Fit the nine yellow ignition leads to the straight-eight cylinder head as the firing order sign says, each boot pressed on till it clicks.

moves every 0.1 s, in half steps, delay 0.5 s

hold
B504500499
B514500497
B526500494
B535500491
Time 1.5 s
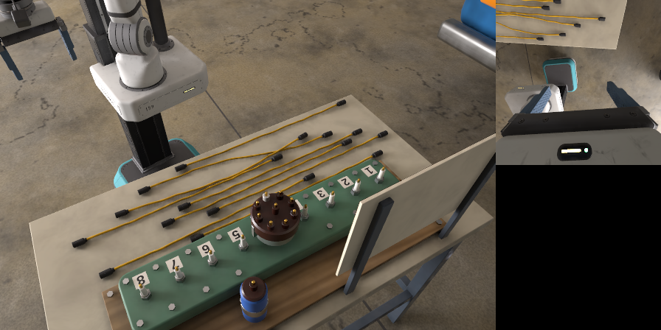C549 R384620431501600500419501441110e401555522

B539499488
B537499486
B531499488
B520499491
hold
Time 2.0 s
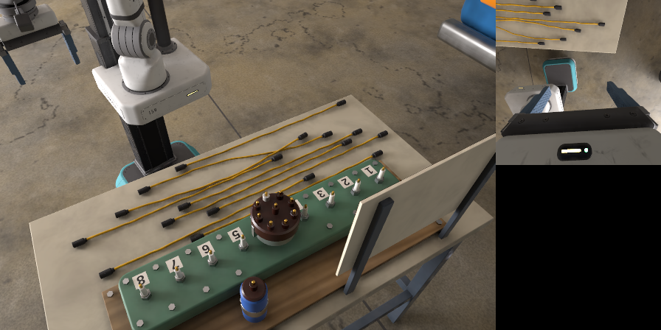C549 R390620423501600500419501441110e407555514

hold
hold
hold
hold
hold
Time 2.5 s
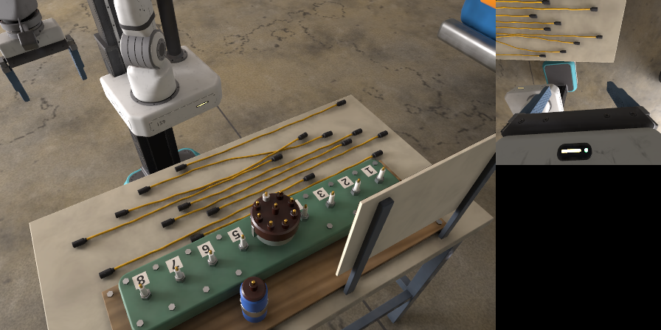C549 R395620412501600500418501443110e414555503

hold
hold
R528502497502508499460 B500500500
R555506495507518498460
R582508492511526499460
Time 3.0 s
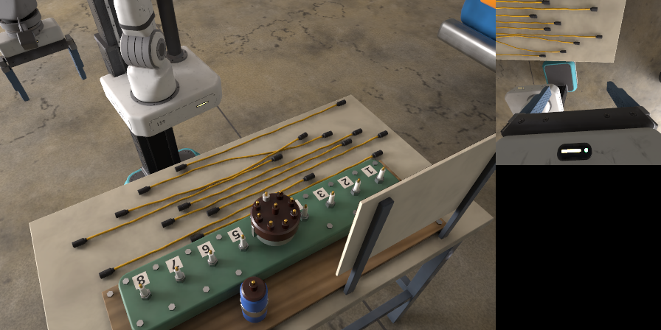C549 R395620413501600500418501443110e414555503

R598510490511530499460
R604510489511534497460
R606510490514534495460
R606510488514534495460
R608510488514534495461
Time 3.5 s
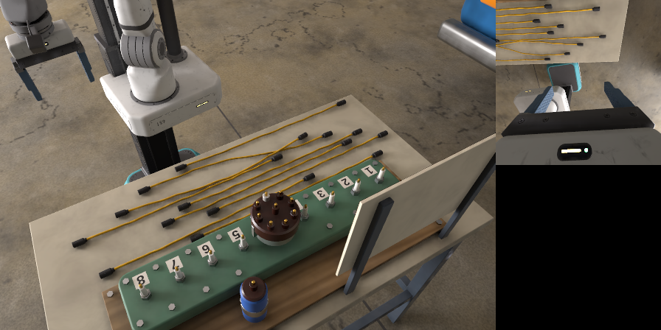C549 R405621412502600504412504453090e414555501

R608510490512536495500
R608510490511536497500
R607510492511534497500
R609510493514534495500
R608512497514534495500
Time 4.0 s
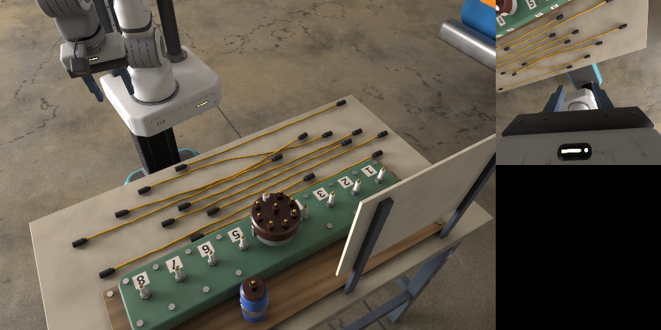C549 R433623409507599515402510483045e417556492

R609512501512536495500
R608510507512536495500
R607510511512536495500
R608512513512534495500
R607512517514534495500
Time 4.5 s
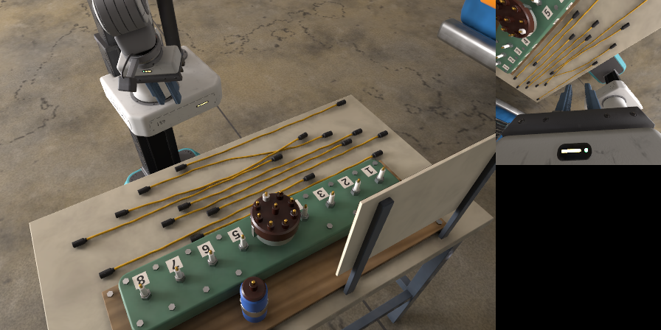C549 R462626407515596523402512516024e424559481

R606512523514536495500
R605512525512536495500
R605510527512534495500
R604510529512534495500
R602512528514534495500
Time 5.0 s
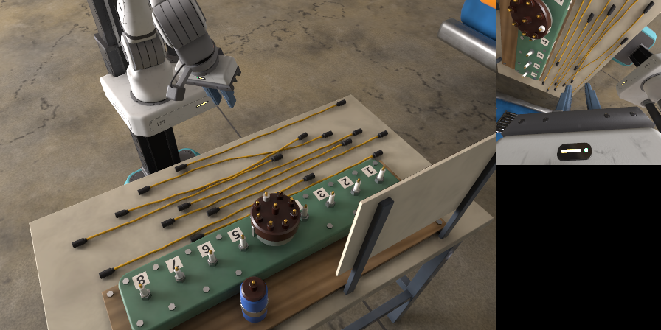C549 R490629411526593528412510547024e432561475

R600510528512534495500
R591510525511532497500
R579508522509528496500
R566506517507522496500
R550506513505518497500
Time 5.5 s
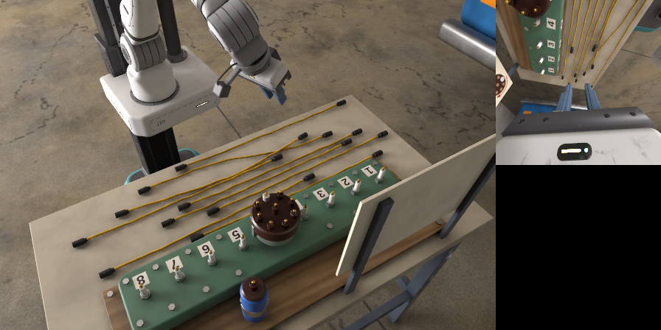C549 R518633418537588528432505573024e440564474

R529502507
hold
R500498500500500498500
hold
hold
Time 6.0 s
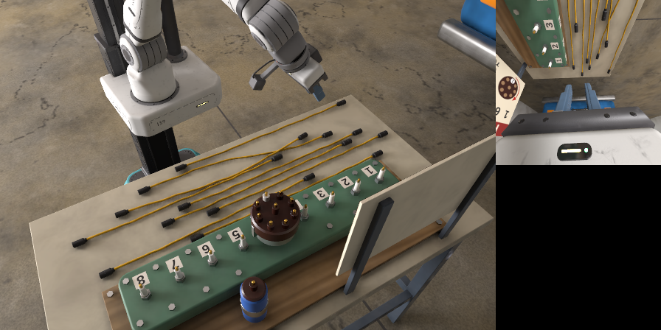C549 R537635423545585526451500587024e447566473

hold
R500506500
R500514500e500514500
R500522500e500524500
R500528500e500534500
R500536500e500538500
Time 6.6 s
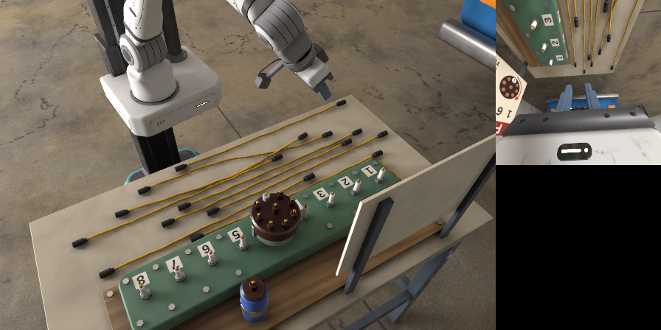C549 R539635424547585526452500588024e448566473

R498546500e500542500
R500554500e500544498
R500550500e500544498
R500544502e500542500
R500540502e500542500
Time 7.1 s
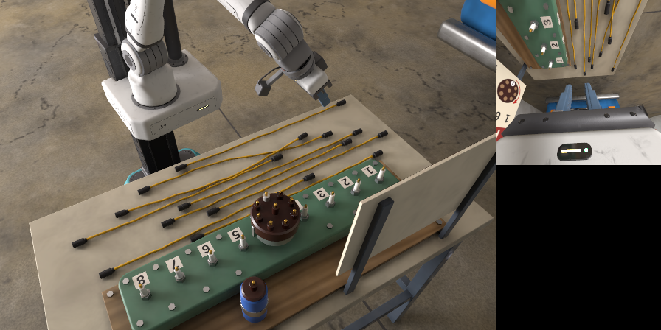C549 R539642424547585526452500588024e448573473

R500540500e500542500
R500542500e500542500
R500540500e500542500
R500542500e500542500
R500540500e500542500
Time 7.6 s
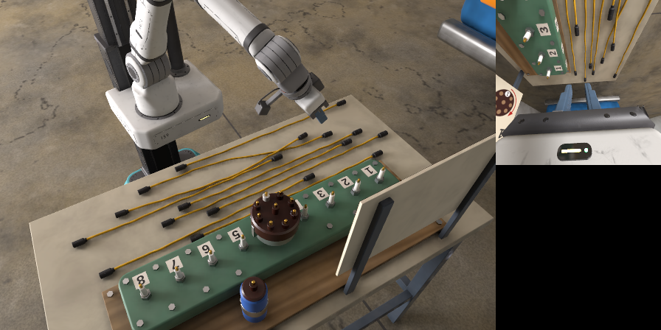C549 R539655424547585526452500588024e448584473

R500542500e500542500
R498540500e500542500
R500540500e500542500
R500542500e500542500
R500540500e500542500
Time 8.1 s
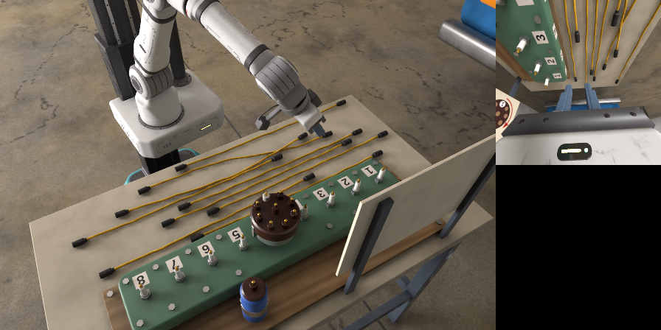C549 R539666424546585526452500588024e448596473

R500542500e500542500
R500542500e500542500
R500542502e500542500
R500540500e500542500
R500538500e500542500
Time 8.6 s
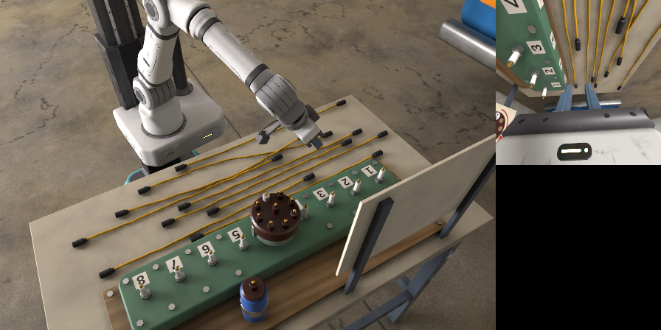C549 R539677424546585526452500588024e448607473

R500540500e500542500
R500542500e500542500
R500542500e500542500
R500542500e500542500
R498538500e500542500
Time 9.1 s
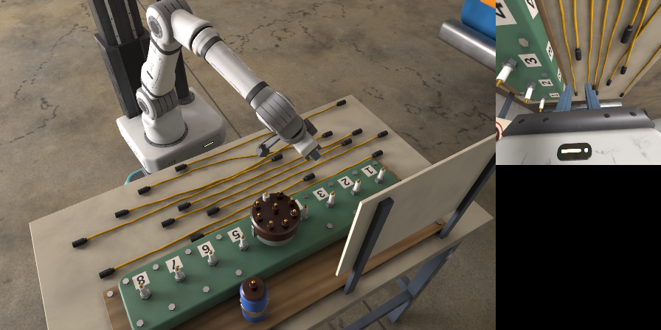C549 R539688424546585526452500588024e448618473

R498532500e498542501
R500524500e498536501
R500516502e500522502
hold
hold
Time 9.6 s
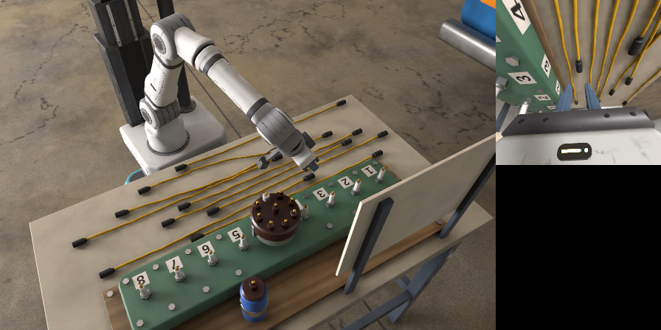C549 R539699424546585526452500588024e448629473

hold
hold
hold
R501514504499502504500
R499528510499502506500
R500530508
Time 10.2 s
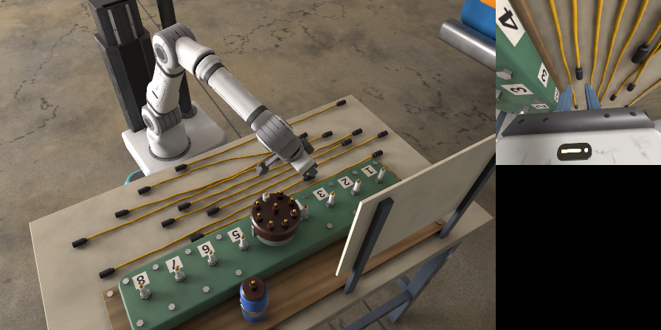C549 R539703424546585526452500588024e447634474

R500526502
R500530500
R500534500
R500524500
hold
hold
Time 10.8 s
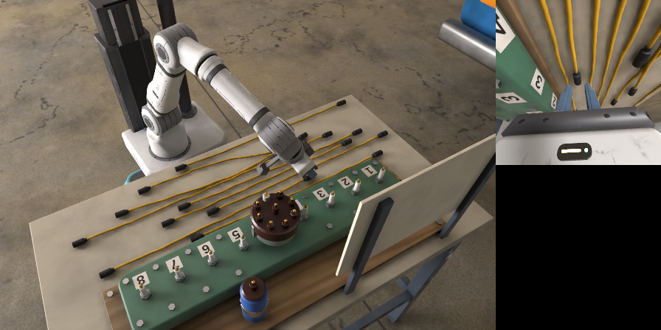C549 R539708425545586525453499588024e448635474

R500502500500500500476
hold
hold
hold
hold
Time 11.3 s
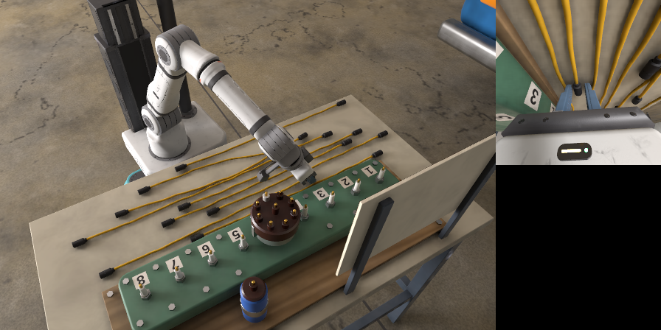C549 R539713425545586525453499588024e449635473

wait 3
R499480496495498503500
R498456493490494506500
R495440488482486508500
R488442481474482512500
R484446473470480513500
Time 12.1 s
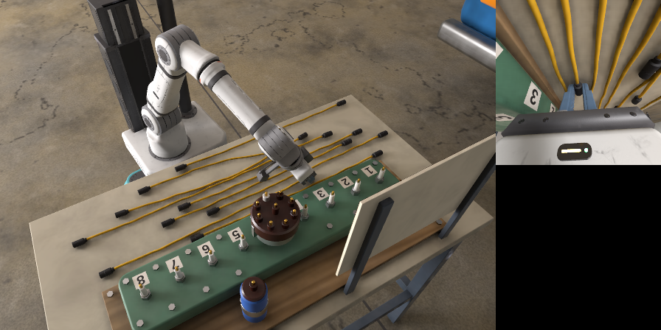C549 R539713425545586525453499588015e449635473

R479448468470480513500
R476452463469480515500
R475456461467480514500
R475456461468480512500
R473456460470480513500
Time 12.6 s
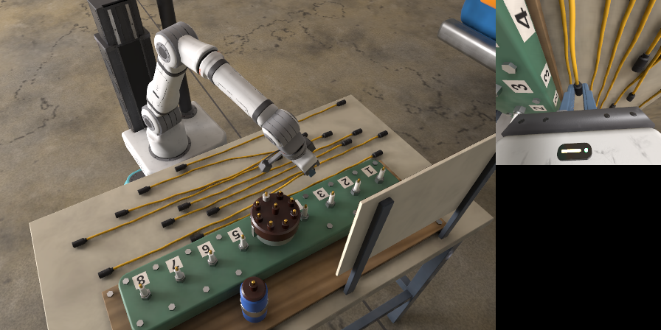C549 R537701422536592515443508582015e448634476

R473458460469480515500
R473458460469480515500
R473458460467478514500
R472460458467478514500
R472460458470480513500
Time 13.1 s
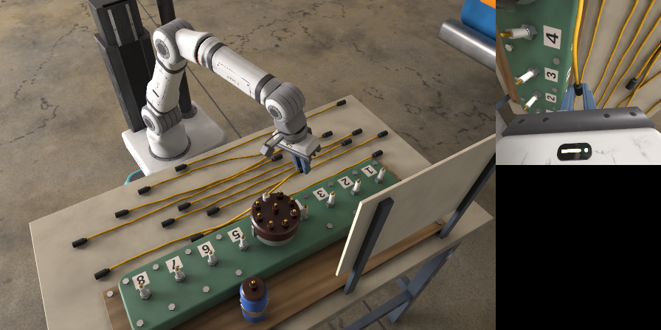C549 R530689412524597494427522565015e447633478

R474460456470480513500
R474460456468480512500
R474462456467480514500
R476462455469480515500
R479462453469480515500
